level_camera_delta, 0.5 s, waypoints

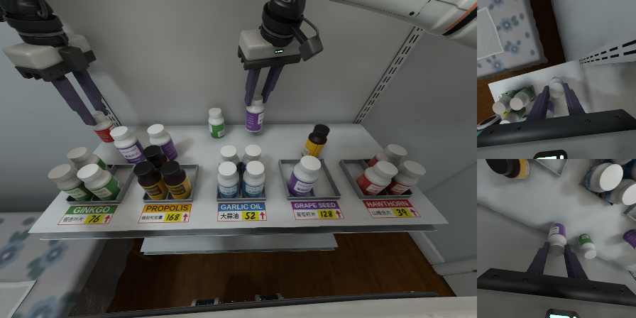R 50 221 427, -13 93 34, -94 0 -35, 39. L -383 239 372, -12 99 1, 10 0 100, 36. Base. Head -3 48. Camera 350, 0 74 67, 100 0 0

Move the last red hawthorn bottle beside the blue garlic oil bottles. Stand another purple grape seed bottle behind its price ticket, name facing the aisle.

R547500438500535500490 L588500514500561500490 B500500500 E500500
